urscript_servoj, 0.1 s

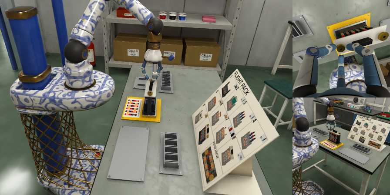R joints -68 40 -83 119 40 61 102, 431 4 148, 0 -10 -99, -73 -68 7, 32, tips 0 -24 146, 21 12 147, -20 12 146. Torso joints 527. Base. Camera 439 -1007 658, -3 85 -53, 100 6 4
servoj([-1.1924, 0.7027, -1.4572, 2.0796, 0.6967, 1.0618, 1.7834])
rq_move(198)
set_thumb([0.000, -0.024, 0.146])
set_index([0.021, 0.012, 0.147])
set_middle([-0.020, 0.012, 0.146])
set_torso([0.527])
set_base([0.000, 0.000, 0.0000])

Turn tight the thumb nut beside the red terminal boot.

servoj([-1.1671, 0.5983, -1.3697, 2.0812, 0.5846, 0.9933, 1.4476])
set_middle([-0.020, 0.012, 0.147])
set_base([0.000, 0.000, -0.0001])
